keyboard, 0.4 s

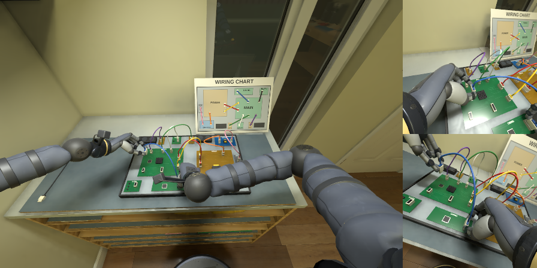R -85 555 285, -33 94 1, 1 -1 100, 7, tips 16 31 124, 16 61 125, 6 45 63, -10 43 56, -22 42 51. L -243 502 399, 65 76 2, 3 0 -100, 8, tips 15 -31 125, 15 -64 126, 7 -44 66, -10 -42 59, -22 -41 53. Base. Camera 626, 0 71 70, 100 0 0

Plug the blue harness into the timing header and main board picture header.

R> d1 f3 i1 x7 L> x8
